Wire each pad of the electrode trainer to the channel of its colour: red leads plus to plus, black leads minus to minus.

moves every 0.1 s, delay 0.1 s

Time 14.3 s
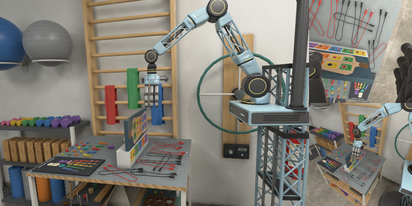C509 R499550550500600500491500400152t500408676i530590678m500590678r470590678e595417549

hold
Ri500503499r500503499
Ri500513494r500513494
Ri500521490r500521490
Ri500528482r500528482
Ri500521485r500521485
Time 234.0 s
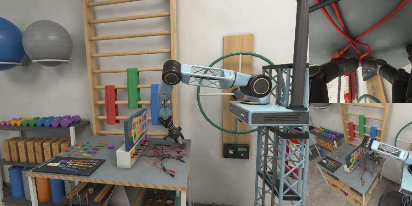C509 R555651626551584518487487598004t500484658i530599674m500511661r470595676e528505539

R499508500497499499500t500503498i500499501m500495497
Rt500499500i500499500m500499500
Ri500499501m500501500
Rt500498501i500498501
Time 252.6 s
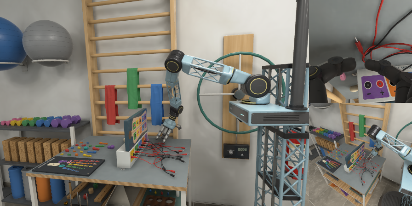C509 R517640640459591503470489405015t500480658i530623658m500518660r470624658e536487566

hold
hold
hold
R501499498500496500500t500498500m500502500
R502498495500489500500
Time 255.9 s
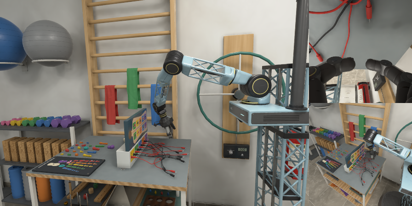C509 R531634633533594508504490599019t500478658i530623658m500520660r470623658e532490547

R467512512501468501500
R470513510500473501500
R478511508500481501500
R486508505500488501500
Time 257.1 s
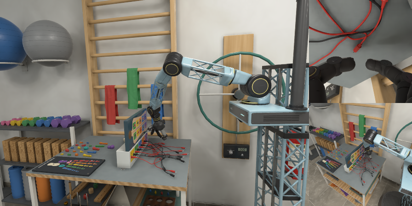C509 R514641640522595524450490586019t500478658i530623658m500520660r470623658e532493550

R501521500500499500500
R502523500
R501521500
R501517500
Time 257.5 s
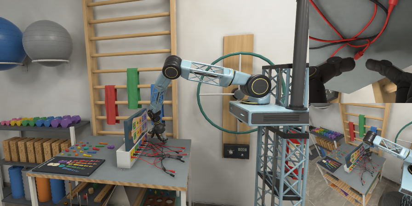C509 R514649640522595524449490586019t500478658i530623658m500520660r470623658e530498551

R501512500
R501507500
hold
hold
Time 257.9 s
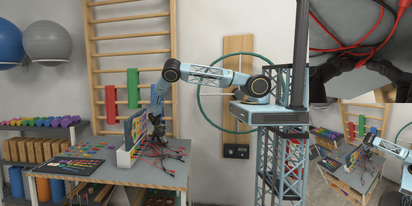C509 R515654640522595524449490586018t500478657i530623658m500520660r470623658e530502552

R500497501t500500501
R500495501t500502501m500498500
R500495501t500505501m500495500
Rt500505500
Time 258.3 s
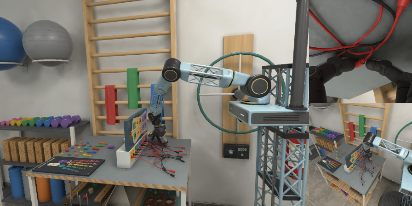C509 R515653640522595524449490586017t500479658i530623658m500519660r470623658e530501552

Rt500505500m500495500
Rt500504500m500495500
Rt500499499m500499499r500501499
Rt500499499i500499501m500498498r500499501
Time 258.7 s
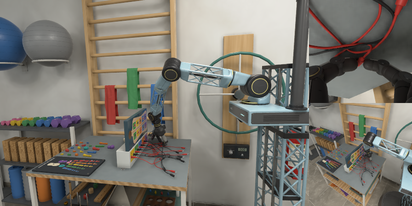C509 R515652640522595524449490586007t500483658i530623658m500514660r470623658e530501552

Ri500497503r500497503
R500499500t500502499i500495504m500497499r500496504
R500496499r500496504
R500492500i500497503
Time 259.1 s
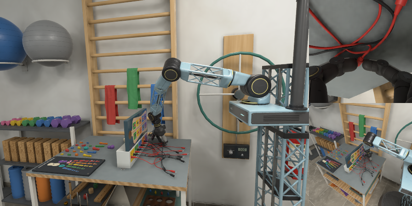C509 R515652640522595524449490586007t500482657i530621661m500513659r470621660e530501552

R500489500i500495503r500498502
R500488500i500496503r500498502
Ri500499501r500497502
Rm500498500r500499501
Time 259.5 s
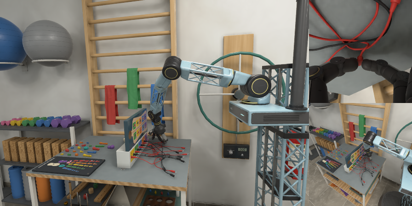C509 R515649640522595524449490586005t500484657i530612667m500512659r470618663e531498551

R501500500
hold
Rt500502500
Rm500497499
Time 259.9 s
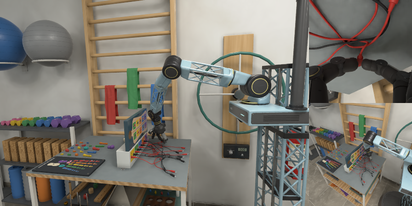C509 R515648640522595524449490586005t500484657i530616664m500512660r470616665e531497551

hold
R501497500t500503498m500495497
R502489500t500505498i500497502m500493496r500497502
R506479498t500505497i500495504m500492495r500495504
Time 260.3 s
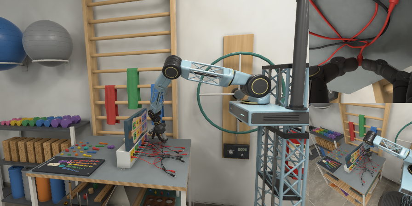C509 R515648640522595524449490586005t500484658i530617664m500512660r470616664e531497551

R516469496500502500500i500494504r500494504
R530469492501504500500i500493504r500494504
R545481488500508500500t500506497m500491496r500495503
R555498484500511500500t500507496i500494504m500489494r500494503
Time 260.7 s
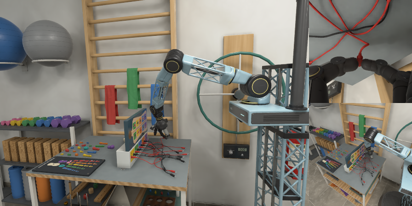C509 R523636637522595524452489587004t500484658i530608669m500512660r470609669e535483548

R557513484500513500500i500492505r500494503
R550523485500512499500i500492504r500494503
R536532489500509499500t500508495i500496502m500488493r500493504e494518510
R522535494500506499500t500509495i500498501m500486492r500493503e492523511
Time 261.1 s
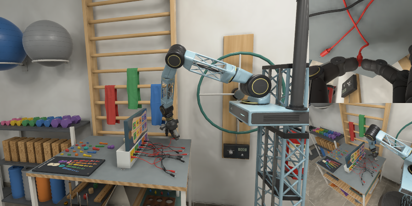C509 R544642631526595520467489594004t500484658i530600674m500511660r470602673e535483551

R511528497t500507496i500496502m500490494r500494503e493522508
R504518498i500496501e496514506
R501510500r500497501e498508505
R500507500t500504498i500499500m500495498r500499500e499505504
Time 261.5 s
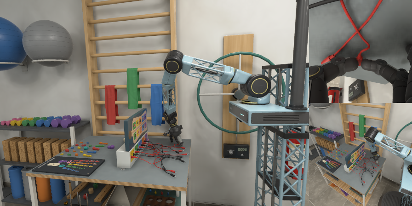C509 R548652630527594520471489595004t500484659i530598675m500511659r470596676e533490553

R500505500499500500500t500501500i500500501m500499500r500501500e499504503
Rt500499500i500502500m500501500r500502499
Ri500500501
Rt500498500i500498501m500501500
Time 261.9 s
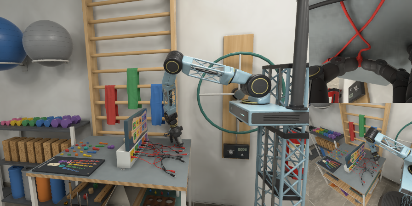C509 R548653630526594521471487595005t500484659i530601674m500512660r470596676e533490553

Rt500498500m500502500
Rt500495500i500496502m500505500
Ri500506497m500507500r500513493
Rt500497499i500508496r500520489
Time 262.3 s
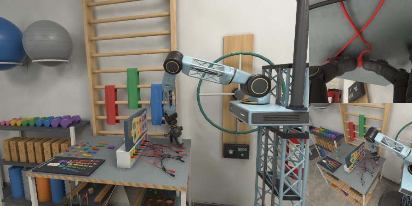C509 R548653630526594521471487595009t500481659i530602673m500514660r470596676e533490554

Ri500520486m500503500r500520488
Ri500519485r500516489
Ri500512490r500507494
Rm500499500r500509492
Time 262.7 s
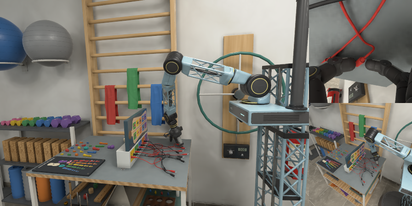C509 R549653630527594519471489595017t500479657i530619662m500519660r470617664e533491554

Ri500505495r500505496
Rr500505496
R500499500t500501501i500505496r500505496
R499494500500502500500i500503497
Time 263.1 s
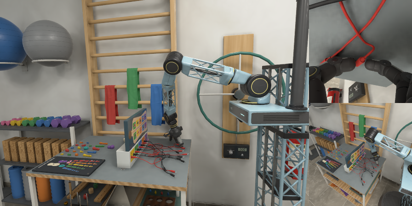C509 R549653630527594519471489595016t500479657i530621661m500518660r470622659e533491554

R498487500499505500500i500505496r500502498
R494478499497512499500i500502498
R491471498495520498500
R486471497494527498500
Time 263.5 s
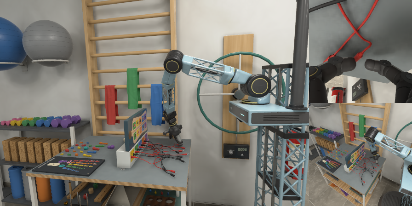C509 R547647629529595514481492598015t500479658i530625657m500518660r470625657e534488552

R484476497493533499500
R483484497492536500500
R483490498492536500500
R483494497492536501500
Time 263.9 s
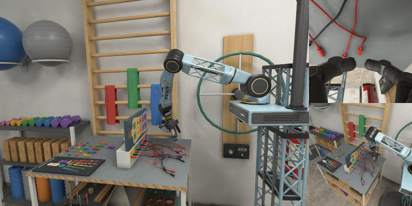C509 R541638628531595491526501596015t500480658i530625657m500518660r470625657e534488557

R482495497493537502500
R483494497494537503500
R483494497495537503500
R482494496496537503500
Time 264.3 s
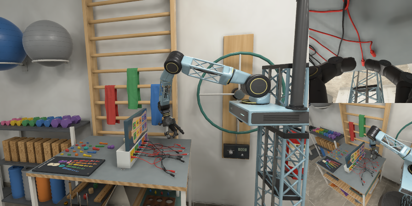C509 R534636626521594472565508575015t500480658i530625657m500518660r470625657e536489565

R482496496497537502500
R482497497498537502500
R483498498498537501500
R483499501499537500500
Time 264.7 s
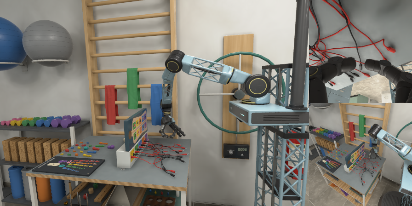C509 R525634624498593463596512527015t500480658i530625657m500518660r470625657e538486571

R484500504499537499500e501498500
R484500506499536498500
R484499507498536498500
R483499508497536497500
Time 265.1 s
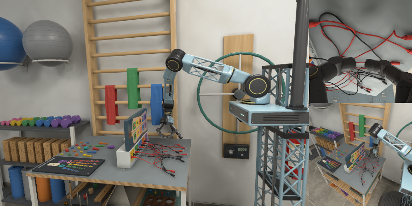C509 R518634626482592466597510476015t500480658i530625657m500518660r470625657e539485571

R483500508497536496500
R478500508496536496500
R473500508495536496500
R467502510494535497500
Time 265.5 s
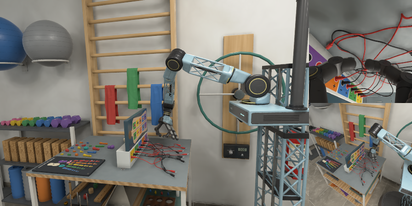C509 R511634629473592473577504436015t500480658i530625657m500518660r470625657e538485570

R462504512494534497500
R463508511494531498500
R467511509494528499500
R477512507496521500500
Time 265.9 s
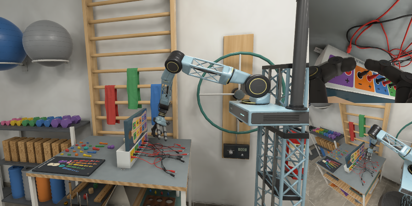C509 R495636634465591480535493407015t500480658i530625657m500518660r470625657e536491570

R485509505497513500500
R493505502499506501500
hold
R500500500
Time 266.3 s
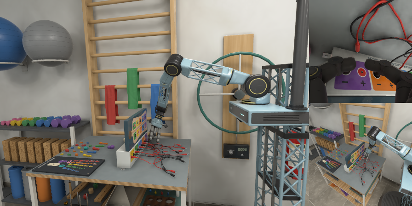C509 R490640636462591482518489402015t500480658i530625657m500518660r470625657e536493570

R500499500500500500500
hold
hold
R500505500
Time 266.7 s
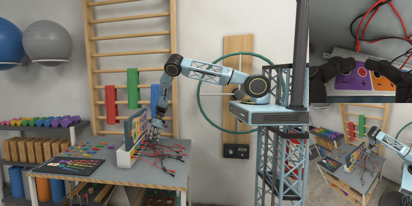C509 R490639636462591482518489402015t500480658i530625657m500518660r470625657e536493570

R499511500501499501500
R498519500
R498523499501500502500
R499524499500500501500
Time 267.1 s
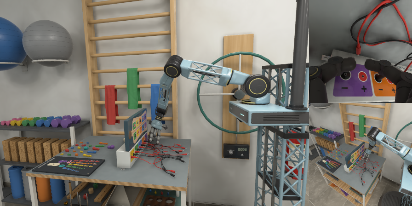C509 R489643636461591483519490402015t500480658i530625657m500518660r470625657e535496571

R500522499
R499516501
R499513500
R499507500
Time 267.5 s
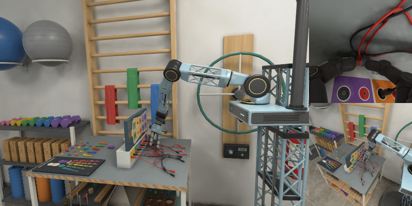C509 R489653636461590483519490402015t500480658i530625657m500518660r470625656e534503574

Rr500499501
hold
hold
Rt500503500m500497500
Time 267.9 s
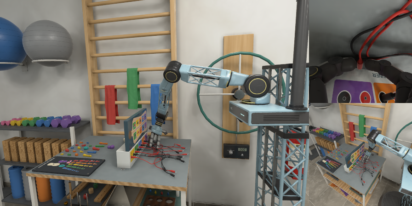C509 R489654636460590483519490402015t500480658i530625657m500518660r470626656e534504574

Rt500504500m500496500
Rt500505500m500496500
Rt500504500m500496500
Rt500503500m500496500
Rt500499500m500499500
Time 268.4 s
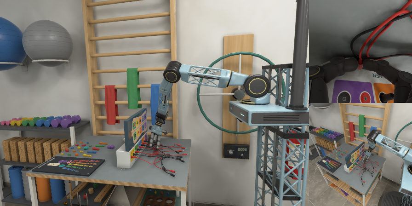C509 R489654636460590483519490402007t500484658i530625657m500514660r470626656e534504574

Rt500501499i500495504m500496498r500496504
Rt500502498i500493506m500495497r500493506
R500499499t500503499i500493506r500493506
R500495499i500492506r500493506
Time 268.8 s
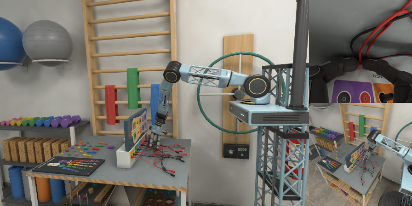C509 R489654636460590483519490402005t500484657i530621660m500513660r470623659e534504574

R500491500i500492506r500492506
R499488500t500502499i500492506r500492506
R499489500i500492505m500495498r500492506
Ri500492505r500492505
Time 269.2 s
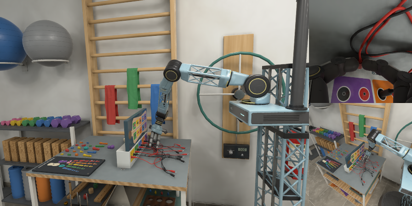C509 R489650636460590483520490402005t500485658i530612667m500513659r470614666e534501573

Rt500503499i500493505r500493505
Ri500492504
Ri500495503r500495503
Ri500498501r500498501
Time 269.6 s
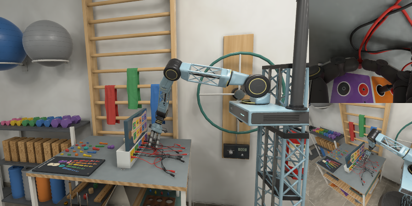C509 R489650636460590483520490402005t500484658i530605672m500512660r470608670e534500573

Ri500499501
Rr500498501
hold
hold
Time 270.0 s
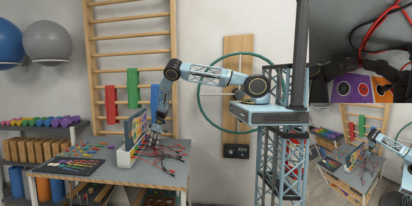C509 R489650635460590483520490402005t500485658i530601674m500512660r470606671e534500573

R505497499497503501500t500505497i500501499m500493496r500498501
R511495496494507501500t500509495i500503498m500486492r500499500
R517490491488513502500i500504497m500485492
R519487486483518503500t500510494i500504497m500484491r500501499e510484516
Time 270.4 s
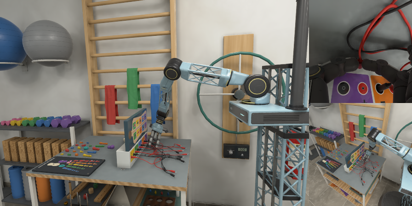C509 R491648634458589481514485402004t500485658i530602673m500512660r470604672e536497575

R514485487481520504500t500511494e511485519
R506487489482518505500t500512493m500483490
R499490493487513504500m500482489
R497494497492509503500t500512492i500499501m500481488r500499501
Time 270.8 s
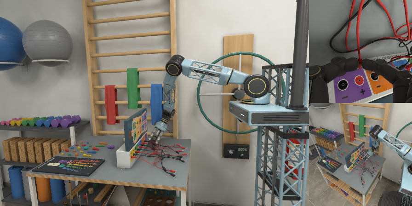C509 R495643629448581473493465407004t500485658i530605671m500512660r470605671e539493581

Rt500513492i500498501m500480488r500498501
R499498500498501501500t500512493i500494503m500482489r500494503
Rt500509495i500492504m500486493r500492504
R500500500r500493504
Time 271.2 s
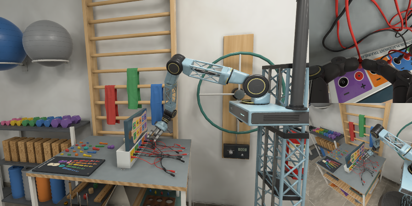C509 R494641629444578472487458410004t500485659i530601673m500512660r470602673e541492584

Ri500495503r500495503
Rm500486492
hold
hold
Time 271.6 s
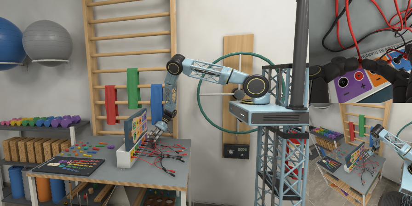C509 R494641629444578471487458410004t500485659i530596676m500512661r470596676e541492584

R495495503501499500500
R490491506501498501500
R488492506t500510494i500499500m500485491r500499500
R490497504m500486492
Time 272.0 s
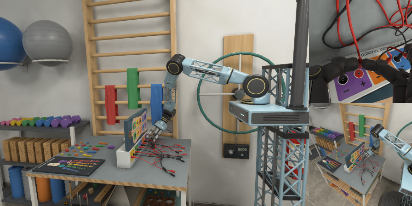C509 R492640630444578471488458410004t500485659i530595676m500512661r470595676e541491584

R492500502
R494500501
hold
hold
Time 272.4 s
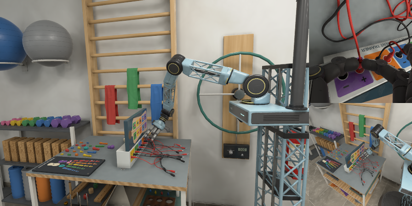C509 R489639631444577471489458410004t500485659i530595676m500512661r470594676e541492584

R500500499
hold
hold
hold
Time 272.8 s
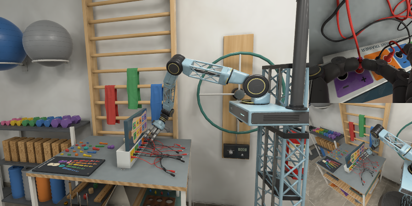C509 R489639631444577471489458410004t500485659i530595676m500512661r470594676e541492584

R498501501
R495501501500499500500
R494501501
R495500501
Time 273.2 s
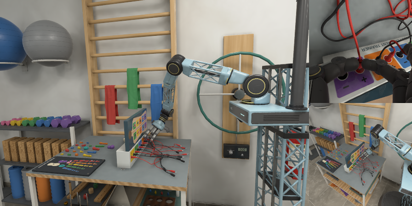C509 R488639631444577471490458410004t500485659i530595676m500512661r470594676e540493584

Rm500484491
Rt500512493m500482489
R497500500t500514492m500479487
Rt500515490m500477485
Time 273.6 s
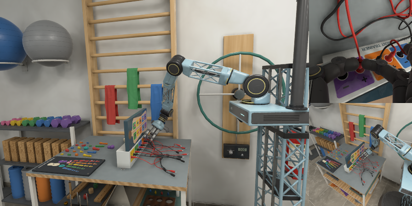C509 R488639631444578470490458410004t500485659i530595676m500512661r470594676e540493584

Rt500517489m500474483
Rt500519487m500472480
hold
R497499499500499501500
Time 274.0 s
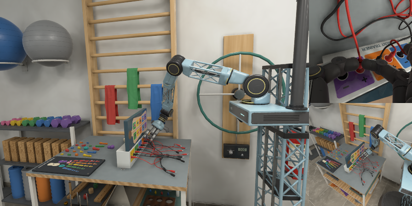C509 R488640631444578470490458410004t500485659i530595676m500512661r470594676e540493584

R497498498500497501500
R497498497500497502500
R497499497500497501500
R495499497500498501500
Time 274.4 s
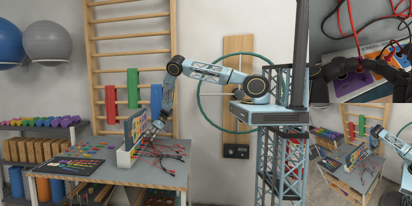C509 R487639631444577469493458409004t500485659i530595676m500512661r470594676e541493584

R494499497
R492499497
R492500498
hold
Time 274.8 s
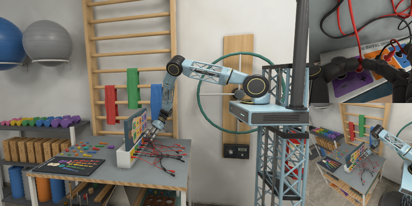C509 R486639631444577469493458409004t500485659i530595676m500512661r470594676e540494584

hold
hold
hold
hold
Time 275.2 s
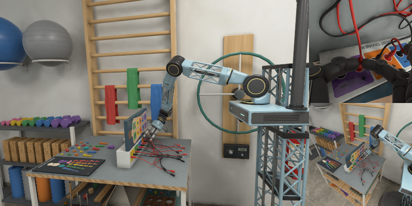C509 R485639631444577469494458409004t500485659i530595676m500512661r470595676e540494584

hold
R495500498t500521486m500470477
R493500498t500521485m500468476
R495500497t500522485m500468475
R497499497t500521485
R498499497t500516489i500508497m500476482r500506497
